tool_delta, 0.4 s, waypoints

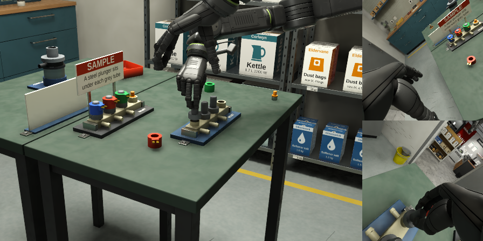R 42 356 1001, -1 100 -2, -34 -2 -94, 11, tips 13 27 104, 20 50 105, 5 50 105, -8 34 48, -18 34 44. L 17 187 724, 0 100 0, 95 0 -32, 81, tips 13 10 103, 18 -89 104, 3 -90 105, -11 -90 102, -24 -88 86. Base. Camera 447, 1 37 93, 100 -2 0

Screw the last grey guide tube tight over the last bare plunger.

R500499516500499509489t502518493i498491497m499490496r500500500l500500500 B500500500
